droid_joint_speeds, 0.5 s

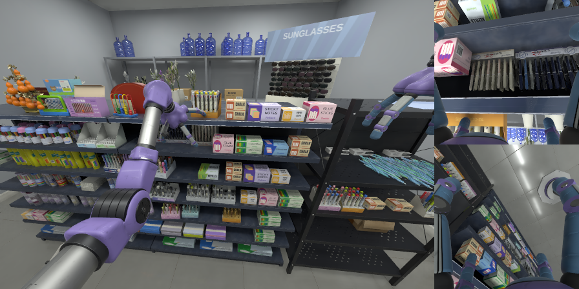R joints 1 131 71 -98 130 29, 432 -662 1404, 0 0 -100, 0 100 0, 195, tips 0 -110 179, 109 0 179, 0 109 179, -109 0 179. L joints 76 -14 56 41 -110 -20, 875 35 1305, 61 -29 -74, -17 86 -48, 195, tips 0 129 166, 128 0 167, 0 -128 167, -129 0 166. Camera 111 -15 1562, 89 -15 -43, -16 -99 0

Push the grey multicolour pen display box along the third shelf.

[0.00, 0.00, 0.00, 0.00, 0.00, 0.00, 0.00, 0.000, 0.000, 0.000, 0.000, 0.000, 0.000, 0.000, 0.000, 0.000, 0.000, 0.000, 0.000, -0.29, 0.01, 0.61, 0.20, -0.37, 0.15, 0.00, 0.000, 0.000, 0.000, 0.000, 0.000, 0.000, 0.003, 0.000, -0.001, 0.000, 0.000, 0.000]
